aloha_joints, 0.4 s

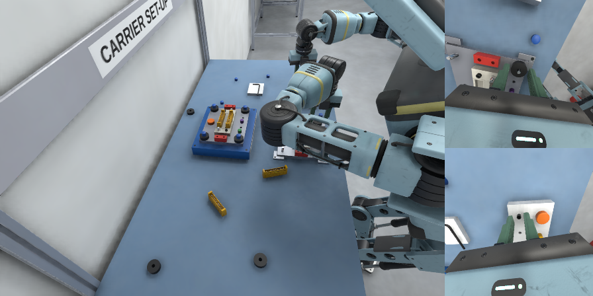R joints 117 52 -89 93 -91 90 -82, 549 -313 49, 0 0 -100, -83 -55 0, 21. L joints 113 1 -88 102 85 -93 35, 372 -82 37, 0 0 -100, -91 -40 0, 39. Torso joints 382. Base. Camera 195 707 670, 46 -53 -71, -81 -58 -9
[1.971, 0.009, -1.532, 1.772, 1.476, -1.628, 0.604, 0.35, 2.047, 0.901, -1.552, 1.626, -1.589, 1.569, -1.434, 0.19, 0.382, 0.000, 0.000, 0.000]

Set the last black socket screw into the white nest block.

[1.994, 0.008, -1.503, 1.773, 1.505, -1.653, 0.606, 0.35, 2.034, 0.903, -1.556, 1.632, -1.602, 1.556, -1.433, 0.19, 0.382, 0.000, 0.000, 0.000]
